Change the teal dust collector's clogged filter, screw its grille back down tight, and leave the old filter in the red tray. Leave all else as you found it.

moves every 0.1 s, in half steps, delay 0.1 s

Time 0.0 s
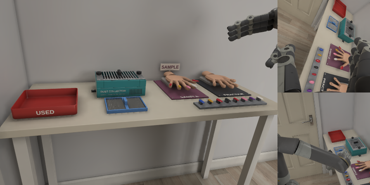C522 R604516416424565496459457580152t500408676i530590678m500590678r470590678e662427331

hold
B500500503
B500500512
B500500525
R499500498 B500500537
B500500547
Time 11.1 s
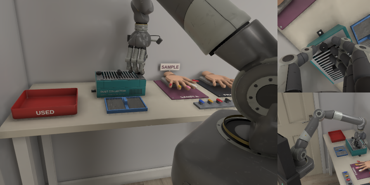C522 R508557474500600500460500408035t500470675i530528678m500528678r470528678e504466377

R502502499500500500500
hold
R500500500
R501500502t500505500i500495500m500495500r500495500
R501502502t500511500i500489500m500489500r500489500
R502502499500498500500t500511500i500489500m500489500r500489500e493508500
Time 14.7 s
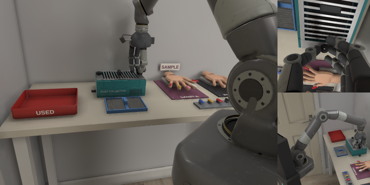C522 R508557473500600500460500592019t500480675i530514676m500523678r470514676e538451387

R499502503500398500500t500511496i500499500m500487496r500499500
R498502501500396500500
R498502501500396500500
R498504501500396500500
R497504499498396501500
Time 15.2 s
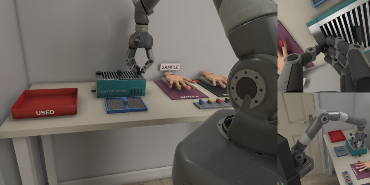C522 R509557474500600500402500518019t500481675i530513676m500523678r470513676e544451389

R497502499498396501500
R497502499500398500500
R499502498500398500500
R498504497498396501500
R498504497498396501500
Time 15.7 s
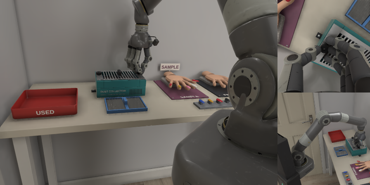C522 R509557474500600500438500421019t500481675i530513676m500522678r470513676e551452392

R498502497498398501500
R498504497498410501500
R499504496500448500500t500510496m500488496
Rt500509497
hold
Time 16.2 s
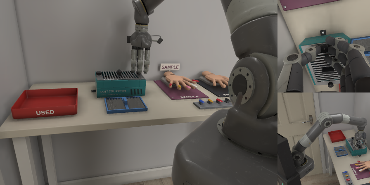C522 R508557474500600500505500400018t500480675i530513676m500522678r470513676e555453394

R501504497t500506498i500502501m500491497r500502501
R500500500500500500500
hold
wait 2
R501502497500504500500t500505499m500493498
R501504497497508499500t500502499m500498499
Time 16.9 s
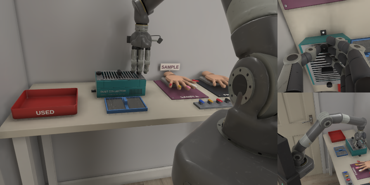C522 R508557474500600501504501400019t500480676i530515676m500522678r470515676e555453393

R501504497497522499500t500499500i500501500m500501500
R501504497498542501500t500498500i500502500m500503500r500502500
R501502497500570500500t500497500i500504500m500504500r500504500
R502502499500592500500t500496500i500505500m500505500r500505500
R502502499500600500500t500494500i500509501r500509501
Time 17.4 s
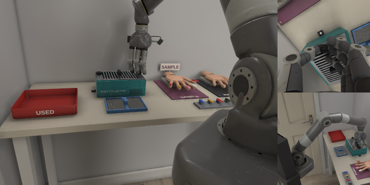C522 R508557474500600500463500407026t500476676i530517676m500525678r470517676e553452393

R502500499500600500500t500494500i500508501m500501500r500508501
R500498500500602500500t500496500i500506501r500507501
R500498500500604500500
R500500500499606498500i500502501
R500500500499606498500
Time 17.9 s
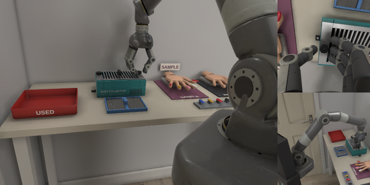C522 R509557474500600500402500481034t500470676i530526678m500527678r470526678e547451390

R498500501500604500500
R500500500502604499500
R500500500500606500500
R499500498500606500500
R502500499500606500500
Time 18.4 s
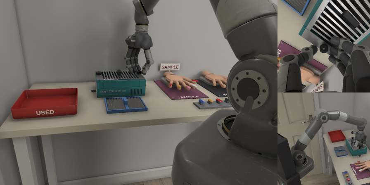C522 R509557474500600500432500574034t500470676i530527678m500527678r470527678e540451388

R500500500500604500500
R500500500500604500500
R500500500500606500500
R500500500502606499500
R500500500502606499500
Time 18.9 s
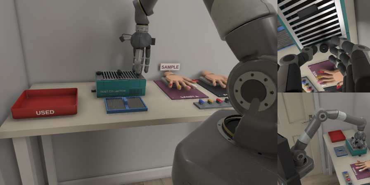C522 R509557474500600500528500596034t500470676i530527678m500527678r470527678e533452385

R499500498500604500500
R500500500500604500500
R500500500500606500500
R500500500500606500500
R500500500500604500500
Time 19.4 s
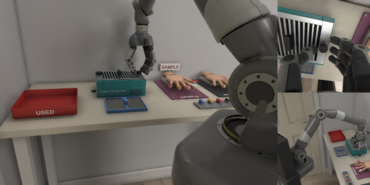C522 R509557474500600500596500526034t500470676i530527678m500527678r470527678e525454382

R498500501500604500500
R500500500500606500500
R500500500500606500500
R500500500500606500500
R500500500499604498500
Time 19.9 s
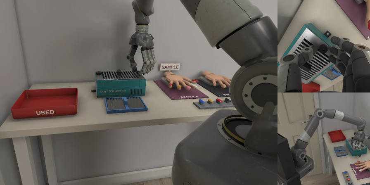C522 R509557474500600500573500432034t500470676i530527678m500527678r470527678e516458380

R500500500499604498500
R500502500500606500500
R500500500500606500500
R500500500500602500500
R500500500500568500500
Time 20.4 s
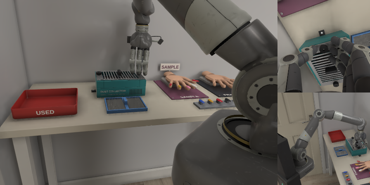C522 R509557474500600500480500402034t500470676i530527678m500527678r470527678e505465378

R500500500500526500500
hold
hold
R499502498499496498500t500503500i500497500m500497500r500499501
R499500498499494498500t500505500i500495500m500495500r500491501
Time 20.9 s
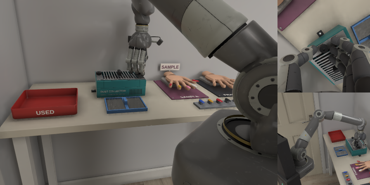C522 R508558474500600500460500409034t500470676i530527678m500527678r470527678e502469377

R499500498500494500500t500505500i500495500m500495500r500496500
R500500500500496500500t500505500i500495500m500495500r500494500
R500500500500494500500t500505500i500495500m500495500r500496500
R500500500500488500500t500502500i500499500m500499500r500499500
R500500500500472500500t500505498i500499499m500498499r500498499
